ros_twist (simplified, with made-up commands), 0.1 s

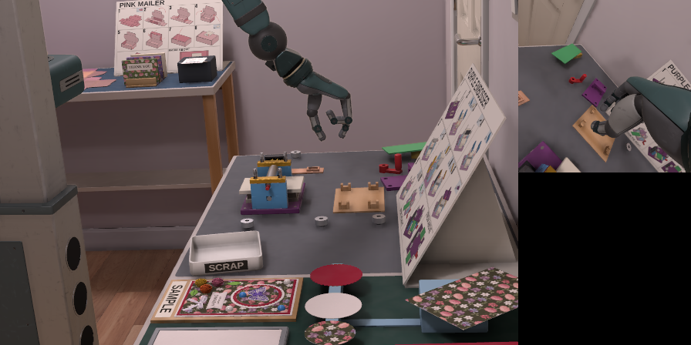R 233 -583 127, 2 -3 -100, 25 -97 4, 15, tips 15 25 124, 15 65 125, 6 44 74. Base. Camera -1473 -798 591, 93 21 -30, 19 -98 -8

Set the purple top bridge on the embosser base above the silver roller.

twist: {linear: {x: 0.107, y: -0.217, z: -0.004}, angular: {x: 0.00, y: 0.00, z: 0.00}}
gripper: {position: 0.002}
thumb: {thumb_x: 0.011, thumb_y: 0.120, thumb_z: -0.024}
index: {index_x: 0.023, index_y: -0.115, index_z: -0.025}
middle: {middle_x: 0.010, middle_y: 0.000, middle_z: -0.023}
cmd_vel: {linear: {x: 0.000, y: 0.000}, angular: {z: 0.00}}
